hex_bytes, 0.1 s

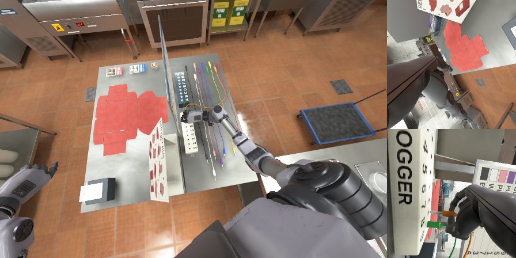R -65 752 393, -69 42 59, -72 -30 -63, 2, tips 16 34 107, 22 56 109, 5 46 62, -12 44 55, -28 41 50. L -573 490 19, -77 49 40, -59 -33 -74, 71, tips 15 12 123, 26 -104 124, 5 -44 74, -11 -40 66, -27 -37 59. Base. Head -34 69. Camera 843, 0 93 36, 100 0 0

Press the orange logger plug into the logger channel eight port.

800800800800800800FFF80080080080080080080080080080080080080080080080080080080080080040F800800800800800800800800800800800800800800800800800800800800
